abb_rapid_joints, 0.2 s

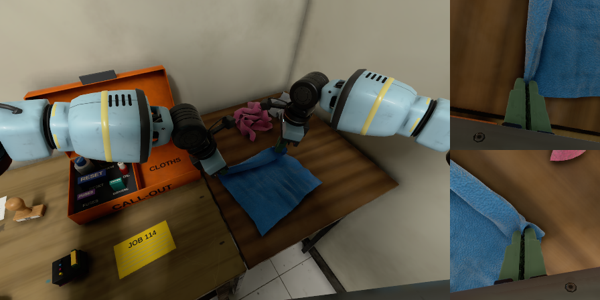R joints 108 37 -91 80 88 -75 -32, 594 -217 840, 4 14 -99, 96 -27 0, 2. L joints 117 15 -108 90 88 -50 4, 526 -34 842, 13 -35 -93, -94 -33 -1, 2. Torso joints 405. Base. Head -6 49. Camera 192 -8 1307, 66 -7 -75, -10 -100 0
T_ROB_R: MoveAbsJ [107.8,37.4,-91.3,79.9,88.4,-75.1,-32.4], vmax, fine, tool0;
T_ROB_R: g_MoveTo 2.4;
T_ROB_L: MoveAbsJ [117.3,15.3,-108.1,89.9,88.4,-50.2,4.4], vmax, fine, tool0;
T_ROB_L: g_MoveTo 2.2;
Set_torso [404.6];
Set_base [0.0,0.0,0.0];
Set_head [-5.7,48.7];

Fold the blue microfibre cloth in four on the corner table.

T_ROB_R: MoveAbsJ [108.2,38.5,-91.1,81.6,88.3,-75.6,-31.7], vmax, fine, tool0;
T_ROB_R: g_MoveTo 3.1;
T_ROB_L: MoveAbsJ [118.0,15.4,-108.0,91.3,87.7,-50.5,6.7], vmax, fine, tool0;
T_ROB_L: g_MoveTo 3.1;
Set_base [0.1,-0.2,0.0];
